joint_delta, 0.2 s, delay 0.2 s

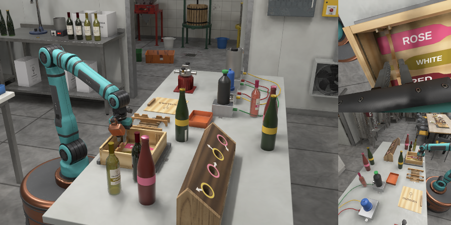R joints 24 -13 122 0 70 66, 471 -180 65, 0 0 -100, 100 0 0, 21. Base. Camera 1142 -1710 938, -24 88 -40, 97 26 0

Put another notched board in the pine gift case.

R448486427500586461500 B500500500
